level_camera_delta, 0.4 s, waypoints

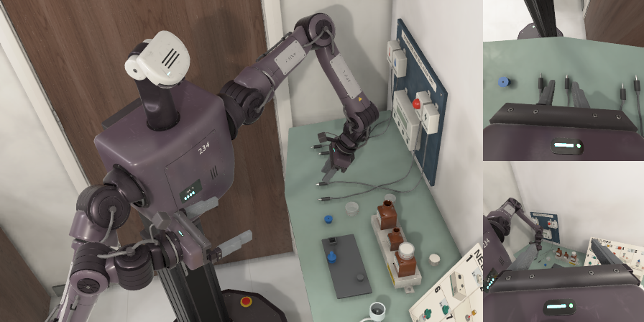R -147 849 708, 81 16 57, 58 -3 -81, 110. L 89 1345 1276, -48 88 0, 5 3 100, 33. Base. Camera 1407, -10 70 71, 99 14 0

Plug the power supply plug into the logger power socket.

R500500500500500500500 L498504507503492500500 B500500500
